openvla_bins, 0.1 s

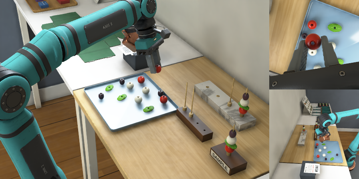R 74 -77 1324, 24 87 42, -52 48 -71, 27. Camera 834, 0 -82 -57

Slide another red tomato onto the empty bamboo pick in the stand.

147 127 123 129 140 135 59
